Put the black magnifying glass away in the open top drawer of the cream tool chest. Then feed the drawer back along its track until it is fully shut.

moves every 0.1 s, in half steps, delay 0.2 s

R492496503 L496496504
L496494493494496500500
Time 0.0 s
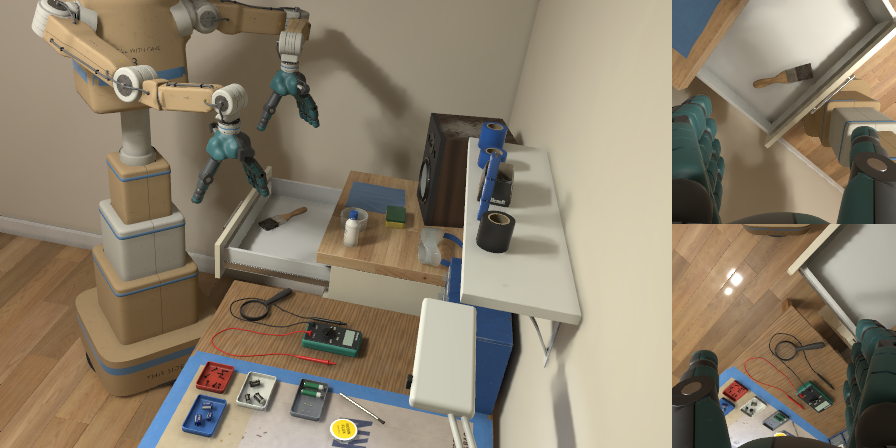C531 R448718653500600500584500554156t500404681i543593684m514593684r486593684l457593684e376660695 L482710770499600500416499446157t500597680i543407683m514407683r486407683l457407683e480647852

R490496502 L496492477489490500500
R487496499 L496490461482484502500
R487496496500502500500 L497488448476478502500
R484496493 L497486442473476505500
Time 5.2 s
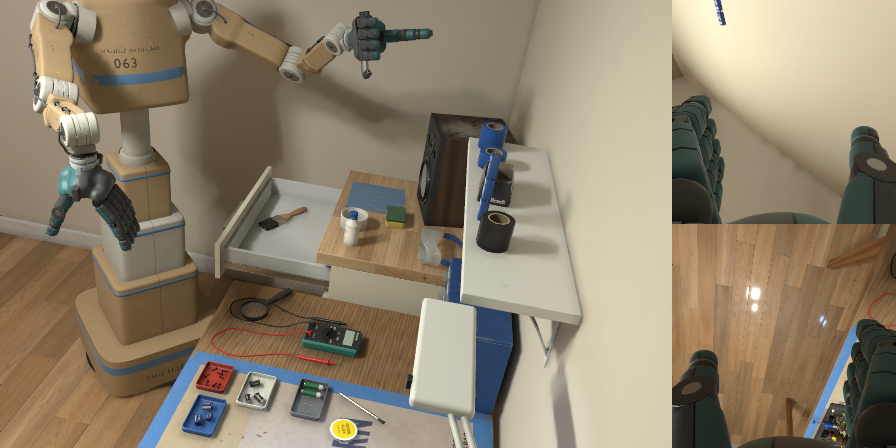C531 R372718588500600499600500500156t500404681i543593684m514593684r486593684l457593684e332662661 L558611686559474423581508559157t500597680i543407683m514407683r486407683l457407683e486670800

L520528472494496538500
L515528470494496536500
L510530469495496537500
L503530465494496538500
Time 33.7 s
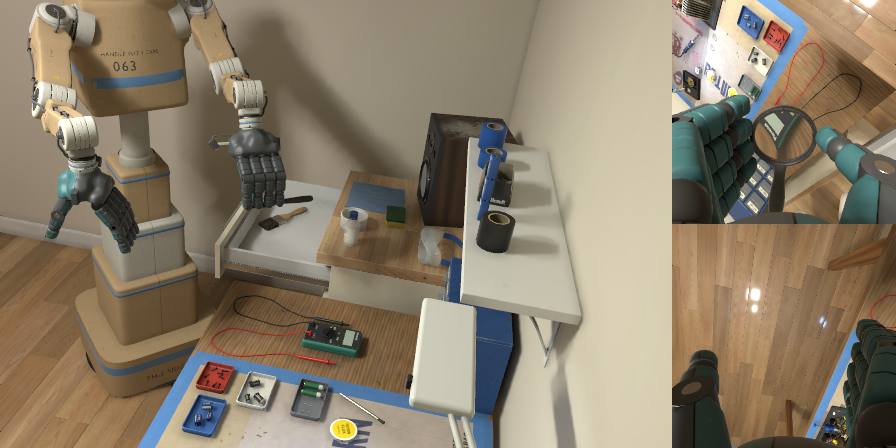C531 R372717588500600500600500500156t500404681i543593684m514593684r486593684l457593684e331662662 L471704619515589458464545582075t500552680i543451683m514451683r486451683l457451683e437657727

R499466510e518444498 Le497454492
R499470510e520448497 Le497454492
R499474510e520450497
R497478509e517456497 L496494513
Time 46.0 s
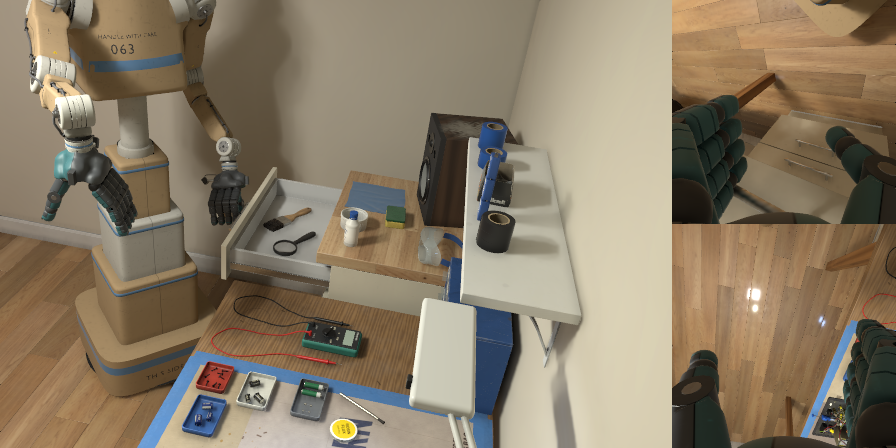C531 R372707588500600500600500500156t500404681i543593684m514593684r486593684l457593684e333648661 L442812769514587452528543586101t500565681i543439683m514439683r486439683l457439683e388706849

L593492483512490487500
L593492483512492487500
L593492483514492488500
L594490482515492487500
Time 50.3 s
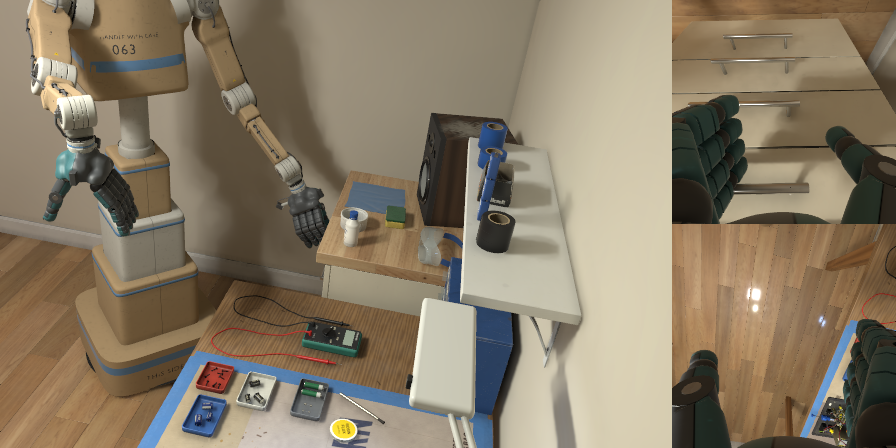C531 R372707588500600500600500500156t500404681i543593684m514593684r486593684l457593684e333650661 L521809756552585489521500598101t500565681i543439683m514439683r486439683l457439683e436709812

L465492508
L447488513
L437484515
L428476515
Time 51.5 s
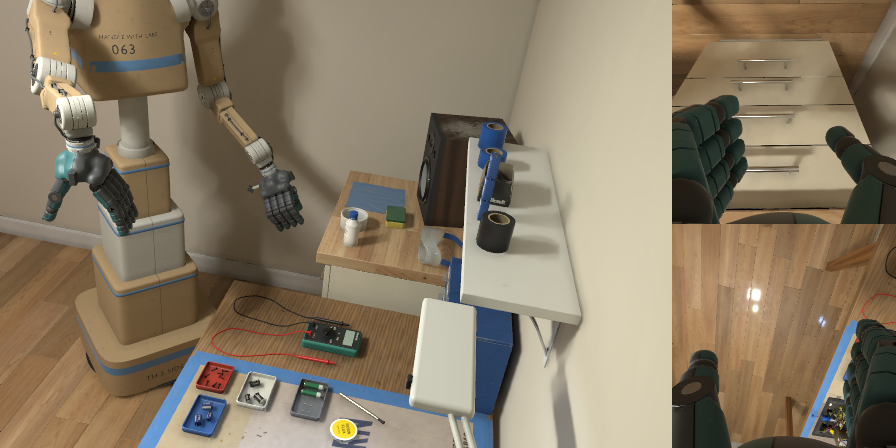C531 R372707588500600500600500500156t500404681i543593684m514593684r486593684l457593684e333649661 L493796761552585490520500598101t500565681i543439683m514439683r486439683l457439683e410713830

hold
hold
hold
hold
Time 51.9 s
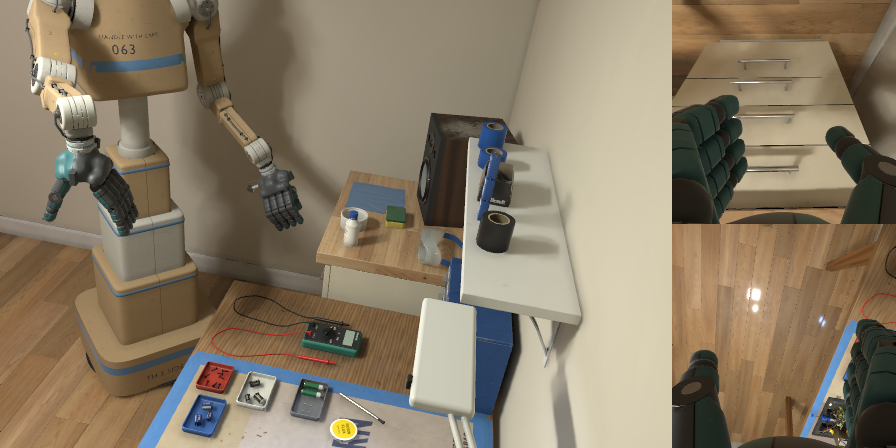C531 R372707588500600500600500500156t500404681i543593684m514593684r486593684l457593684e333649661 L493796761552585490520500598101t500565681i543439683m514439683r486439683l457439683e410713830

hold
hold
hold
hold
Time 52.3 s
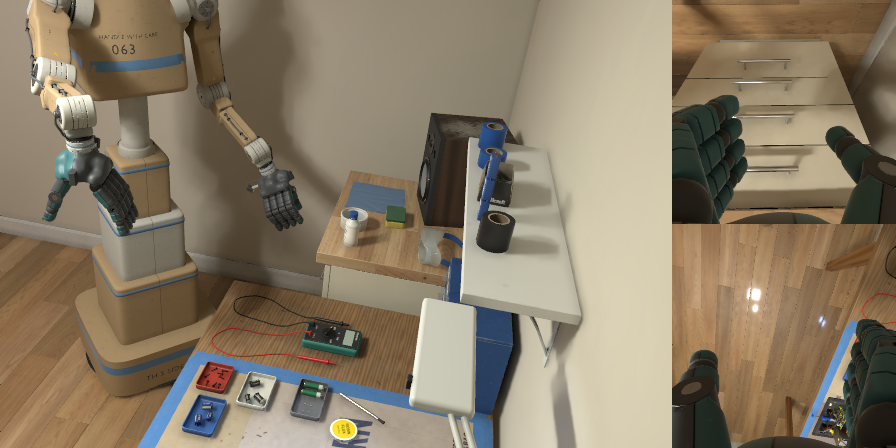C531 R372707588500600500600500500156t500404681i543593684m514593684r486593684l457593684e333649661 L493796762552585490520500598101t500565681i543439683m514439683r486439683l457439683e410713830

hold
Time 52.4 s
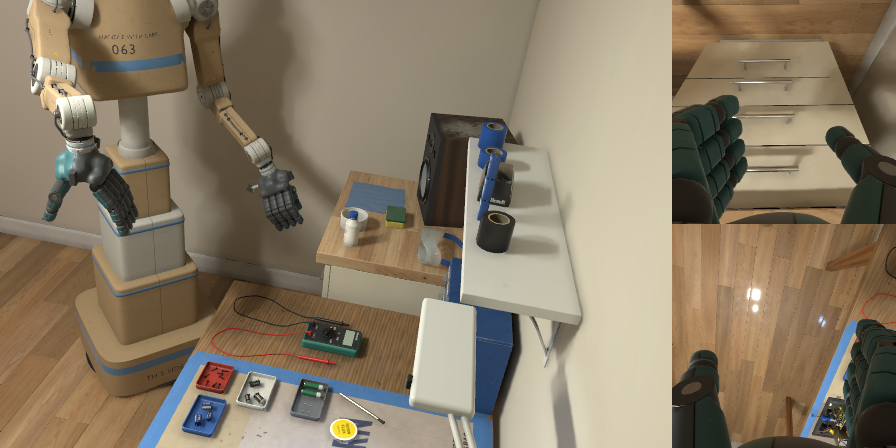C531 R372707588500600500600500500156t500404681i543593684m514593684r486593684l457593684e333649661 L493796762552585490520500598101t500565681i543439683m514439683r486439683l457439683e410713830

hold
hold
hold
L499496501
done
